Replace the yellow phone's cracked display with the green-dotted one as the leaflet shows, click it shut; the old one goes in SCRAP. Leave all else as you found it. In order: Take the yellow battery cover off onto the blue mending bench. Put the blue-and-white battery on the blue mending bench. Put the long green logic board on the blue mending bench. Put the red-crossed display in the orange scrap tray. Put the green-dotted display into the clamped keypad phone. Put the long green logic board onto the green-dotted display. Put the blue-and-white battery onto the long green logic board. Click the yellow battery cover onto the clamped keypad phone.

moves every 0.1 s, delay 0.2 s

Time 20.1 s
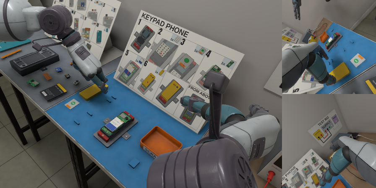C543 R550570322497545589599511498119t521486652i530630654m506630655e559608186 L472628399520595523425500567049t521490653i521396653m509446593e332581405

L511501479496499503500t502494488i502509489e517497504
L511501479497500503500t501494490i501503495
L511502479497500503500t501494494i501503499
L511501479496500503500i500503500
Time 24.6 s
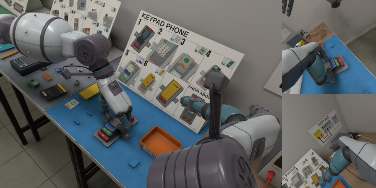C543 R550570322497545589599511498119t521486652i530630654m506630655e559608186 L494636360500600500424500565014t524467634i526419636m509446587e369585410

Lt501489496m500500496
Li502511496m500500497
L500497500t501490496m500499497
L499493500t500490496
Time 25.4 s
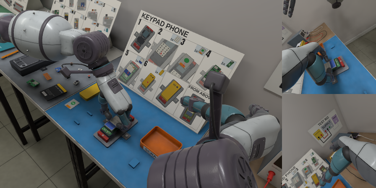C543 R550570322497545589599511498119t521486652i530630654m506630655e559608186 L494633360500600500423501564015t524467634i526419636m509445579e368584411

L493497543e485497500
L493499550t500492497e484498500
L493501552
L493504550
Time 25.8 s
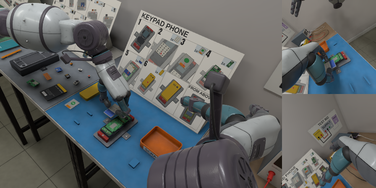C543 R550570322497545589599511498119t521486652i530630654m506630655e559608186 L491630372500600500423501564015t525467634i526419636m509444579e364582411

L494511539
L496517527
L498520514
L500516505e499504499
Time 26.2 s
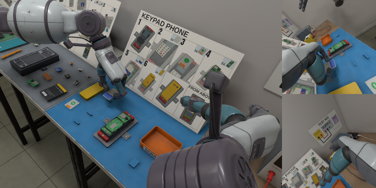C543 R550570322497545589599511498119t521486652i530630654m506630655e559608186 L488632392501600499423501564015t525467634i527419636m509444579e359584410

L500510500e499500500
hold
hold
hold
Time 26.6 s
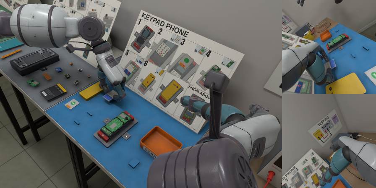C543 R550570322497545589599511498119t521486652i530630654m506630655e559607186 L487639396500600499423501564015t525467634i527419636m509444579e359586410

hold
L501503501
L501506501
L501507501499500501500
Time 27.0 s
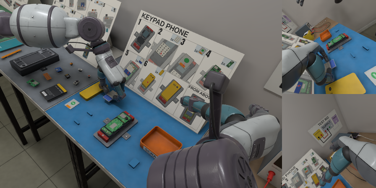C543 R550570322497545589599511498119t521486652i530630654m506630655e559608186 L487639396500600500423500564015t525467634i527419636m509444579e358586410

L501506500t501493497i501506497
L501504500t500498499i500502499
Lt500501500i500499500
hold
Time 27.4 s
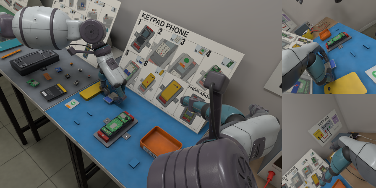C543 R550570322497545589599511498119t521486652i530630654m506630655e559608186 L488641396499600499423500564015t525467634i527419636m509444579e359588410

Lt500502500i500499500
Lt500503500i499496500m500501505
Lt500502500m500500507
Lm500500507
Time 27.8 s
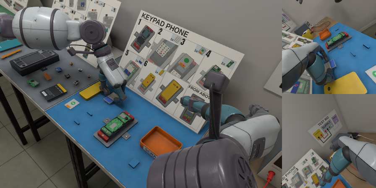C543 R550570322497545589599511498119t521486652i530630654m506630655e559608186 L488642396499600499423500564018t525469634i526417636m509444580e359588410

Lm500500507
Lt500499499m500501506
Li500500499m500501505
hold
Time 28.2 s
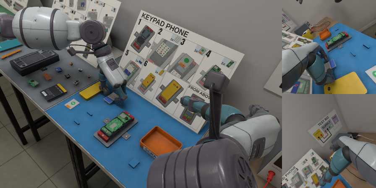C543 R550570322497545589599511498119t521486652i530630654m506630655e559608186 L488642396499600499423500564020t524470634i526414636m509445590e359588410

hold
L500493500t500502500i500498500
L500486499t499504500i499496500
L501478496
L503475490t500502500e503488501
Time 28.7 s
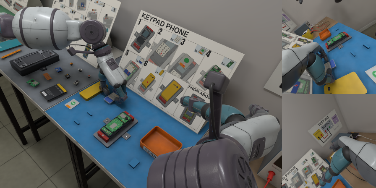C543 R550570322497545589599511498119t521486652i530630654m506630655e559608186 L488641396499600499423500564020t524470633i526414635m509445592e359587410

L508479479e508489501
L512487467e512493501
L516496457500500500500e517497501
L518499454501500499500e519497501
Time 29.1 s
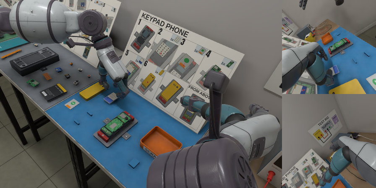C543 R550570322497545589599511498119t521486652i530630654m506630655e559607186 L490631390500600499423500564025t524473633i525411635m509446592e362583410

L516502456
L513504462
L508507476
L504509488
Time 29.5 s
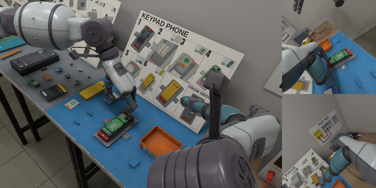C543 R550570322497545589599511498119t521486652i530630654m506630655e559608186 L497630374500600500423500564025t524473633i525411635m509445592e369582411

L502507496
hold
L500500500
hold
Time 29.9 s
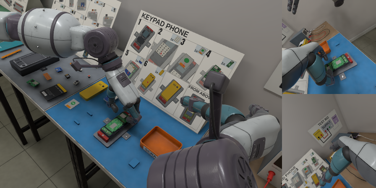C543 R550570322497545589599511498119t521486652i530630654m506630655e559608186 L500633367500600500423500564025t524473633i525411635m509445592e373584411

hold
hold
L500504500500501500500
L501508499
L501510499
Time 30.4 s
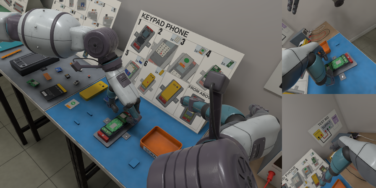C543 R550570322497545589599511498119t521486652i530630654m506630655e559608186 L500633367500600500423500564025t524473633i525411635m509445592e373584411

L500508500
hold
hold
L500500500t500499500i500502500
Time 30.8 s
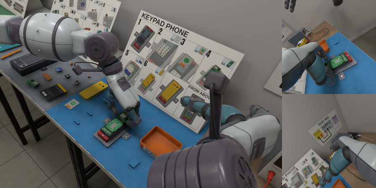C543 R550570322497545589599511498119t521486652i530630654m506630655e559608186 L500637366500600500424500565025t524473633i525411635m509445592e373586410

Lt500495500i501505500
hold
Li501505500
Lt500498500i500504500
Lt500501500i500501500
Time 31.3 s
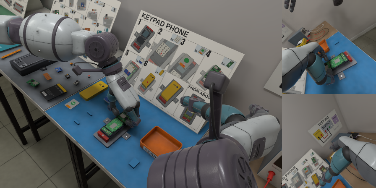C543 R550570322497545589599511498119t521486652i530630654m506630655e559608186 L500637367500600500424500565019t524470633i526415635m509445592e373586410

Lt501494498i501508497m500500498
Lt501486495i502514493m500501496
Lt502482493i503517491
Li503517492m500500496
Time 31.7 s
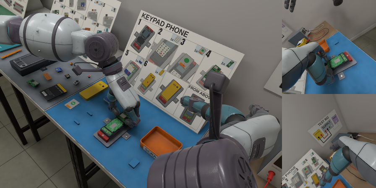C543 R550570322497545589599511498119t521486652i530630654m506630655e559608186 L500637367500600500424500565018t524469633i526417635m509445591e373586410

Lt501481493i503519492m500500496
Li503518492m500500496
Lt501482493m500500496
Lt501483493i503517492m500500496
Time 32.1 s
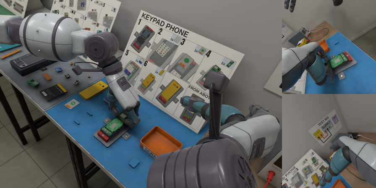C543 R550570322497545589599511498119t521486652i530630654m506630655e559608186 L500637367500600500424500565017t524469634i526417635m509446586e373586410

L500498500t501484493i503516493m500500496
L500493500t501484494m500499497e498493501
L500486500t501485494i503515494m500499498
L498481501m500499498
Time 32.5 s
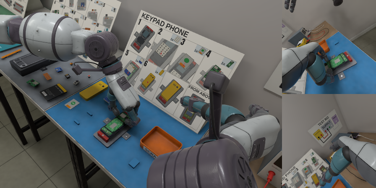C543 R550570322497545589599511498119t521486652i530630654m506630655e559608186 L500636366500600500424500565017t524469634i526417635m509446580e373585410

L489481503m500499499
L477484507t501486494i502514494
L464490512e461494501
L454496516i501513494e450496499
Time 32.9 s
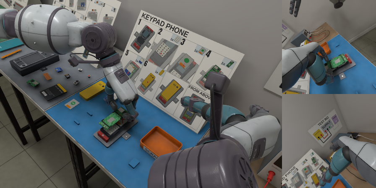C543 R550570322497545589599511498119t521486652i530630654m506630655e559608186 L497629367500600500424500565018t524469634i526417636m509444579e371582411

L451501517t501487495e448499496
L455505516e450500494
L467515511
L479523507
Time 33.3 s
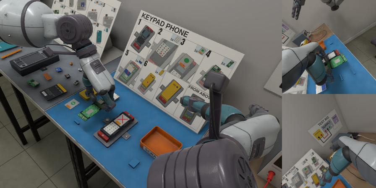C543 R550570322497545589599511498119t521486652i530630654m506630655e559608186 L478627373501600500424501564018t524469634i526417636m509444579e352581410

L491523504
L498518501
L500510500
hold
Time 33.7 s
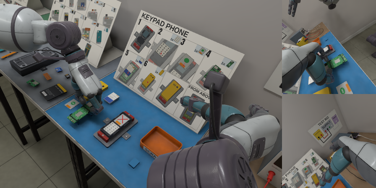C543 R550570322497545589599511498119t521486652i530630654m506630655e559608186 L470636376501600500424501565018t524469634i526417636m509444579e341583407

hold
hold
hold
L500503500
L500507500499500501500
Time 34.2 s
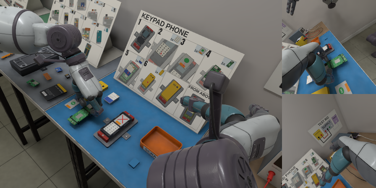C543 R550570322497545589599511498119t521486652i530630654m506630655e559608186 L470637376500600500424500565018t524469634i526417636m509444579e341584407

L500508501498500502500
L500507501498501502500
L500506501
L500505500499500501500t500490496i501509496
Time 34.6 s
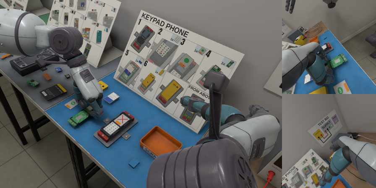C543 R550570322497545589599511498119t521486652i530630654m506630655e559608186 L470640376499600498424500565018t524469634i526417636m509444579e342586407

Lt500497499i500503499
Lt500501500i500499500
hold
Lt500502500i500499500
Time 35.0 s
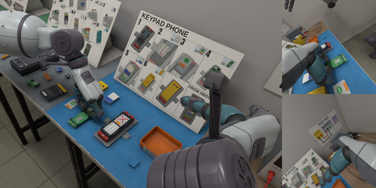C543 R550570322497545589599511498119t521486652i530630654m506630655e559608186 L469642376497600497424500565018t524469634i525417636m509444579e342587407

Lt500503500i499496500m500501504
Lm500500507
Lt500500499m500500507
Lm500500507
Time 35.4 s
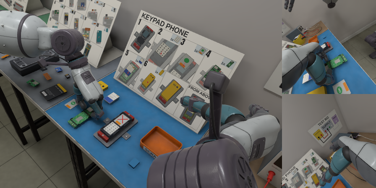C543 R550570322497545589599511498119t521486652i530630654m506630655e559608186 L469642376497600497424500565022t524472634i525414636m509445581e342587407

Lm500501506
Lm500501505
Lm500500503
Lm500500502
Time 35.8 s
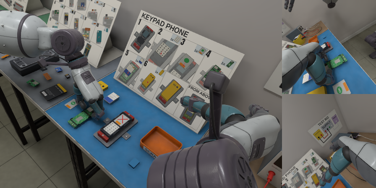C543 R550570322497545589599511498119t521486652i530630654m506630655e559608186 L469642376497600497424500565022t524471633i525413636m509446590e342587407

L500499500t500498500i500502499
L500494500i500503499
L501487500t500499500i500501500
L504479499t500499500i500502500e504489502
L509474497i500499500
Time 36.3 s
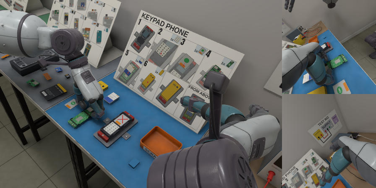C543 R550570322497545589599511498119t521486652i530630654m506630655e559608186 L469640376497600497424500565019t524470633i525415635m509446593e342586407

L520478493501500499500
L532487489i500499500
L543495485501500499500e545499505
L548499485502499499500e548498504
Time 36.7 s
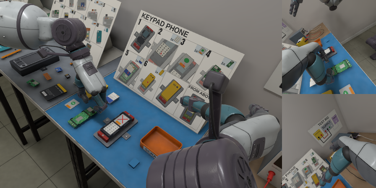C543 R550570322497545589599511498119t521486652i530630654m506630655e559608186 L474631374498600497424500565019t524469633i525414635m509446593e347582408

L544502485502499498500e543499502
L536505487e535502500
L523509492
L511511497501500498500
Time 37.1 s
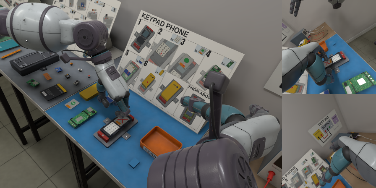C543 R550570322497545589599511497119t521486652i530630654m506630655e559608186 L493630369499600499424500565019t524469633i525414635m509446593e366582411

L503509500
L501503500
hold
hold
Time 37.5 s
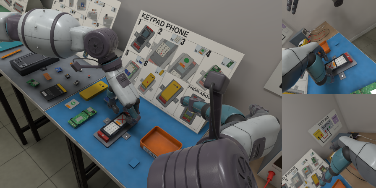C543 R550570322497545589599511498119t521486652i530630654m506630655e559607186 L499634367501600500424500564019t524469633i525414635m509446593e372584410

hold
hold
L500504500
L500509499
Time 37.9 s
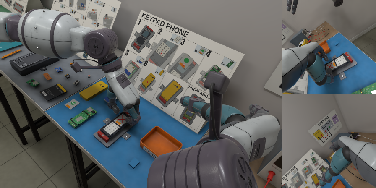C543 R550570322497545589599511498119t521486652i530630654m506630655e559607186 L500634367501600500424500564019t524469633i525414635m509446593e372584410

L500510499499500501500
L500508500
L500505500
hold
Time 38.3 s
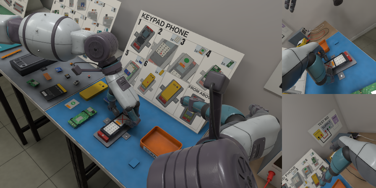C543 R550570322497545589599511498119t521486652i530630654m506630655e559607186 L500637367500600500424500564019t524469633i525414635m509446593e373586410

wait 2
Lt500498500i500501500
Lt500495500i501505500
hold
Li501504500
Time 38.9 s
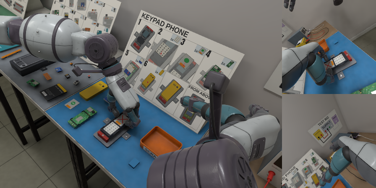C543 R550570322497545589599511498119t521486652i530630654m506630655e559607186 L500638367500600499424501564018t524469633i525414635m509446593e373586410

Lt500499499i500503499
Lt501491496i501510496m500500497
Lt502484493i503516492m500501496
L500501500t502483493i503516492m500500496
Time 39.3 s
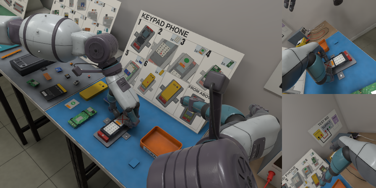C543 R550570322497545589599511498119t521486652i530630654m506630655e559607186 L500638367500600499423500564014t524466634i526418635m509446593e373586410

Lt502482493i503517493m500500496
Lt501483493i502516493m500500496
Lt501484493m500500496
Lt501485494i502515494m500500496
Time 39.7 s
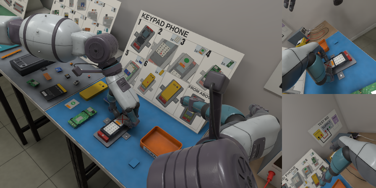C543 R550570322497545589599511498119t521486652i530630654m506630655e559607186 L500638367500600500423500564014t524466633i526418635m509446588e373586410

Li503514494m500500496
Lt501486494m500500496
hold
Lt501487495i501513495m500499498
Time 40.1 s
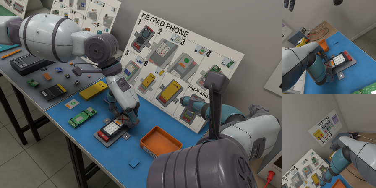C543 R550570322497545589599511498119t521486652i530630654m506630655e559607186 L500638367500600500424500564014t524466634i526418635m509446583e373586410

L500498500
L500494500m500499499
L501487500501500499500t501488495i502512495
L503483498502499499500
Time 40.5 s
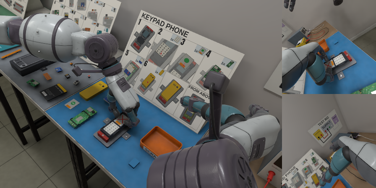C543 R550570322497545589599511498119t521486652i530630654m506630655e559607186 L500638367500600500423500564014t524466634i526418636m509445580e373586410

L509484493504499499500t501489495i502511495
L517488488508499498500
L524494484511499496500t501489496e526484499
L528498480513499495500
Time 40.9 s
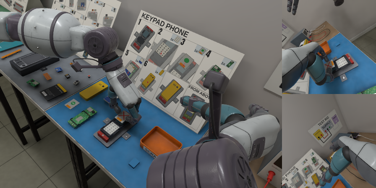C543 R550570322497545589599511498119t521486652i530630654m506630655e559607186 L502631365502600504423499564015t524466634i526418636m509445579e377582410

L530500479514499495500
L530500479514499495500
L530500478514499494500i502510495
L530501479514499494500t501490496
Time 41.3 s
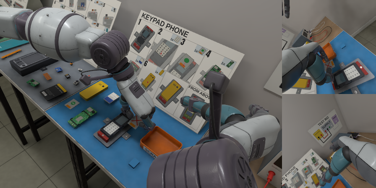C543 R550570322497545589599511498119t521486652i530630654m506630655e559608186 L515630358507597523422491561015t524466634i526418636m509445579e392577409

L527502481513499495500e537491489
L523504484511499495500e532492489
L516506489508499496500
L508508494
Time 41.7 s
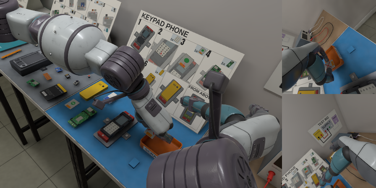C543 R550570322497545589599511498119t521486652i530630654m506630655e559608186 L526630352512591539420485558015t524466634i526418635m509445579e404574406

L503506498502500499500
hold
hold
hold
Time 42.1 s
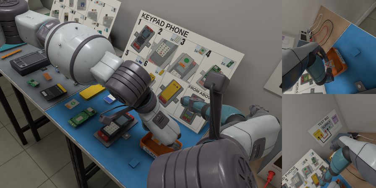C543 R550570322497545589599511498119t521486652i530630654m506630655e559608186 L531633349514588546419483556015t524466634i526418635m509445579e411574404

hold
hold
L501506500
L503511501499500500500
L503513501
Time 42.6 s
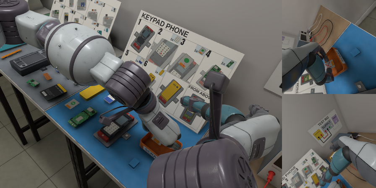C543 R550570322497545589599511498119t521486652i530630654m506630655e559608186 L531633349514587547419483556015t524466634i526418635m509445579e411574404

L501510500t501492497i501508497
L500506499t500497499i500503499
Lt500501500i500499500
hold
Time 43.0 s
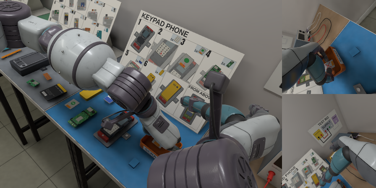C543 R550570322497545589599511498119t521486652i530630654m506630655e559608186 L532638349514588546419484556015t524466634i526418635m509445579e411577404

Lt500502500i500498500
Lt500503500i500497500m500501503
Lm500500507
Li499498500m500500507
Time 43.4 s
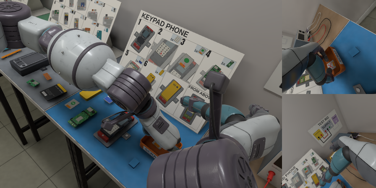C543 R550570322497545589599511498119t521486652i530630654m506630655e559608186 L532638349514588546419484556017t524468634i526417635m509445579e411578404

Lm500500508
hold
Lm500501505
hold
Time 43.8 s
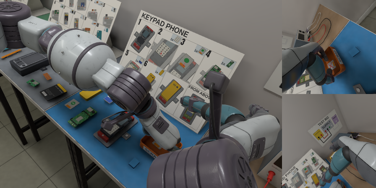C543 R550570322497545589599511498119t521486652i530630654m506630655e559608186 L532638349514588546419484556019t524469634i525414635m509445589e411577404

hold
L499494500
L498487501
L492482505498501500500
L483483509497501501500
